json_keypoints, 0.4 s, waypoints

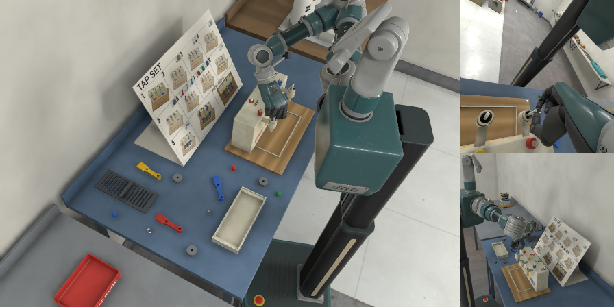R 203 -297 997, -1 -1 -100, -65 76 0, 2, tips 17 34 106, 19 57 108, 6 44 66, -10 42 59, -22 41 53. Base. Camera 304 675 2042, 2 -60 -80, -99 -13 7
{"arm": {"points": [203.7, -295.7, 1116.5, 209.5, -304.8, 996.5, 195.5, -288.3, 996.5], "thumb": [17.3, 34.1, 106.0], "index": [18.6, 57.1, 107.6], "middle": [6.0, 44.3, 66.4], "ring": [-10.3, 41.8, 59.0], "little": [-21.6, 40.7, 53.4]}, "base": [0.0, 0.0, 0.000]}

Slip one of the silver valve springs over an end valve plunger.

{"arm": {"points": [203.2, -296.2, 1112.0, 208.6, -304.6, 992.0, 195.6, -289.4, 992.0], "thumb": [17.1, 36.0, 105.0], "index": [19.3, 53.2, 105.3], "middle": [6.0, 44.4, 66.4], "ring": [-9.6, 41.2, 59.7], "little": [-21.2, 40.7, 53.2]}, "base": [-0.1, 0.2, 0.000]}
